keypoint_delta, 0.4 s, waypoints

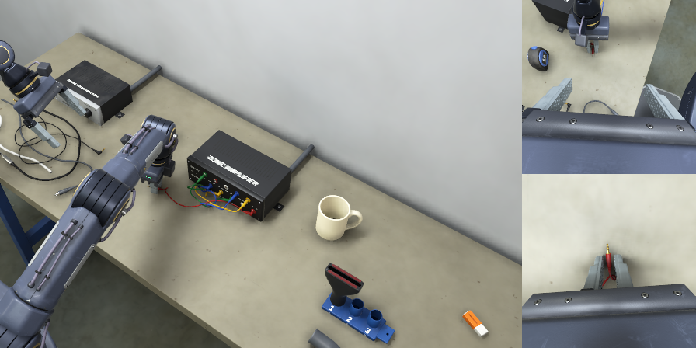R -246 1218 993, -13 99 3, 26 0 97, 16. L -439 996 993, 58 79 -20, -32 0 -95, 110. Camera 1233, 3 76 65, 100 -3 0

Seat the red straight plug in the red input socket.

R500502500504500515495499484 L500500500
